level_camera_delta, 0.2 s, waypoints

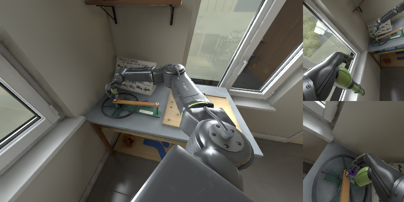R -268 465 556, -1 100 3, -90 -2 43, 18, tips 15 30 124, 23 63 125, 6 63 126, -10 43 56, -22 42 51. L -319 117 -160, -10 97 24, 35 26 -90, 96, tips 15 12 123, 21 -106 124, 4 -106 125, -13 -107 122, -28 -104 102. Base. Head -48 42. Camera 616, 0 67 74, 100 0 0

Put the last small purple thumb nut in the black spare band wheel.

R501502498499500500486t501513496i499494498m500492497r500500500l501499501 L500500500500500500500 B500500500
